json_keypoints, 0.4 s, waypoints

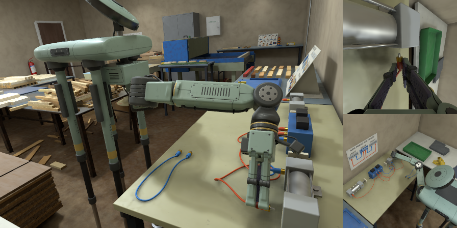R 805 -418 900, 2 -67 -74, -5 -74 67, 12. Base. Camera 838 -840 1255, -45 83 -33, 89 45 -9
{"arm": {"points": [802.2, -337.5, 989.4, 805.8, -406.0, 889.6, 804.0, -429.9, 911.1]}, "base": [0.0, 0.0, 0.000]}

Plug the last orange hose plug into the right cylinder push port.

{"arm": {"points": [808.0, -337.6, 989.5, 811.2, -410.5, 893.7, 810.1, -425.6, 907.4]}}
